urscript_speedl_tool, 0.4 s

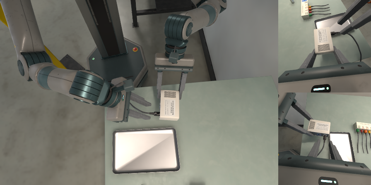R -2 598 150, 57 82 -4, -8 1 -100, 38. L 88 635 222, -4 82 -57, -100 0 8, 70. Camera 751, -5 94 35, 100 5 0

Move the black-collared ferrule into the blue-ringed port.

speedl(in_tool([0.000, 0.001, 0.084, -0.01, 0.00, -0.01]), a=5) # right
rq_move(179) # right
speedl(in_tool([0.000, 0.000, 0.000, 0.00, 0.00, 0.00]), a=5) # left
rq_move(137) # left
